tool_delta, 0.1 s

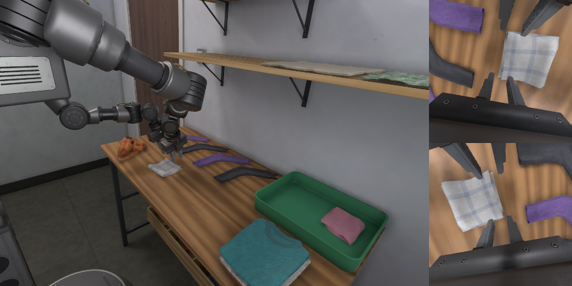R -151 514 949, 8 95 30, 72 -26 64, 27. L -217 515 1027, 31 95 4, -72 26 -64, 28. Base. Camera 585, 2 41 91, 100 -5 0

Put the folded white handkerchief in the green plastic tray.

R499490490499500500500 L497512490501500500500 B500500500
